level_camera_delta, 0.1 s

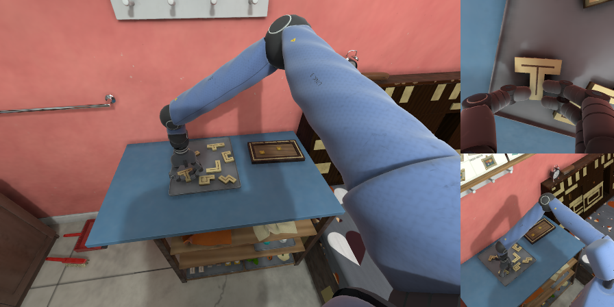R -209 713 591, -1 100 0, 91 1 42, 17, tips 0 -22 159, 15 18 160, -15 18 160. Base. Camera 732, 0 68 73, 100 0 0

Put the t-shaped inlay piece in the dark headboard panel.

R500492500500500500485t500506497i500496498m500496498 B500500500
